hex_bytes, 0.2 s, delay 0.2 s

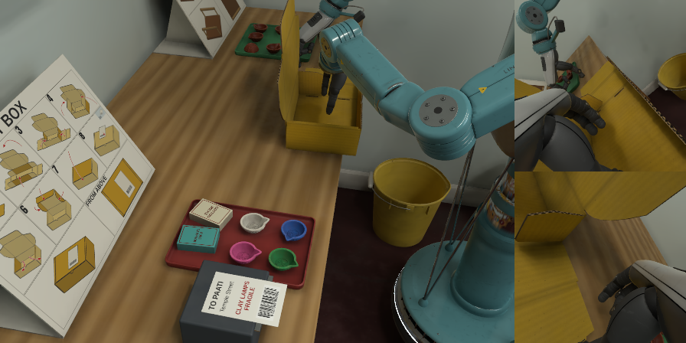R 155 662 1301, 8 99 10, -95 10 -29, 40, tips 15 9 124, 15 85 125, 6 43 74. L 170 615 1013, -9 100 1, -9 0 -100, 61, tips 15 -9 125, 21 -85 126, 4 -85 126. Base. Camera 700, 0 64 77, 100 0 0

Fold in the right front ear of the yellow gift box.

8297C98517F77EF7F69468008008008008008008008008008008008008008008005E0800800800800800800800800800800800800
